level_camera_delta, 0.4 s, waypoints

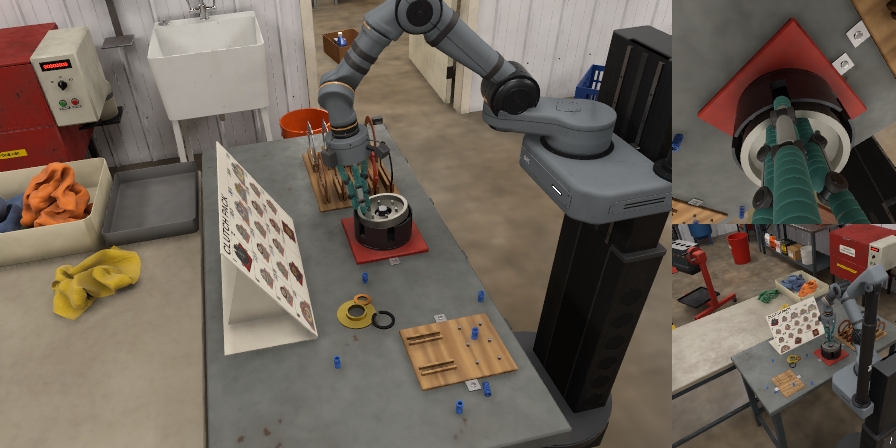R 16 783 1110, 15 99 -4, -18 7 98, 17. Base. Camera 1753, -4 60 80, 100 6 0

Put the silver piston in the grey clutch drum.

R501509500505500514492 B500500500
